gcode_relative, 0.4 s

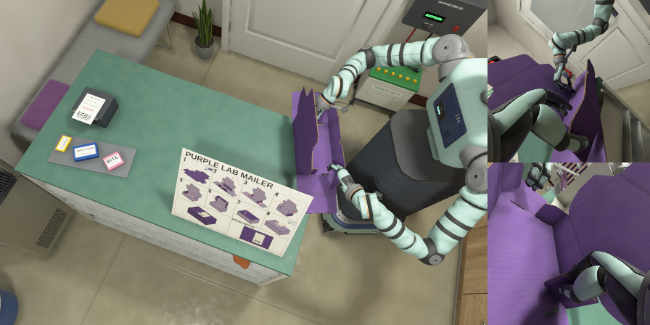R 531 -66 920, 18 -1 -98, 70 71 12, 0, tips 11 32 103, 18 41 105, 2 42 104. L 437 148 935, 16 -34 -93, -40 84 -37, 51, tips 14 -7 104, 18 -71 105, 3 -70 105. Base. Camera 872 575 2101, -8 -38 -92, -100 1 8

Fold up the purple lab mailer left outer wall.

T1 G91 G1 X0.3 Y0.0 Z-0.2
T2 G91 G1 X14.8 Y-20.1 Z7.8 A-0.1 B-0.1 C-16.2 S49.2
T2 M100 (thumb) -0.9 -0.6 0.0
